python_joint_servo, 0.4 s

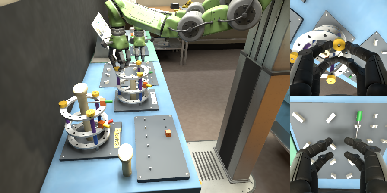R joints 19 -19 73 36 35 -110 -75, 469 -333 75, 0 0 -100, -3 100 0, 24, tips 18 -20 147, 18 20 146, -18 21 146, -18 -20 146. L joints -23 24 35 47 49 -133 -157, 574 -14 174, 0 0 -100, 64 -76 0, 22, tips 18 19 147, 18 -19 147, -18 -5 142, -18 7 143. Torso joints 819. Base. Camera 524 857 564, -6 -84 -54, -100 8 0
right.servo_j([0.332, -0.329, 1.273, 0.635, 0.614, -1.915, -1.318])
right.gripper.move(0.024)
right.move_thumb(0.018, -0.020, 0.147)
right.move_index(0.018, 0.020, 0.146)
right.move_middle(-0.018, 0.021, 0.146)
right.move_ring(-0.018, -0.020, 0.146)
left.servo_j([-0.404, 0.414, 0.605, 0.826, 0.858, -2.328, -2.748])
left.gripper.move(0.022)
left.move_thumb(0.018, 0.019, 0.147)
left.move_index(0.018, -0.019, 0.147)
left.move_middle(-0.018, -0.005, 0.142)
left.move_ring(-0.018, 0.007, 0.143)
torso.move(0.819)
base.move(0.000, 0.000, 0.000)

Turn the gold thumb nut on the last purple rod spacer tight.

right.gripper.move(0.025)
right.move_thumb(0.018, -0.021, 0.147)
right.move_ring(-0.018, -0.021, 0.146)
left.servo_j([-0.409, 0.435, 0.640, 0.738, 0.820, -2.276, -2.371])
left.gripper.move(0.029)
left.move_thumb(0.018, 0.025, 0.147)
left.move_index(0.018, -0.023, 0.147)
left.move_middle(-0.018, -0.011, 0.143)
left.move_ring(-0.018, 0.013, 0.143)
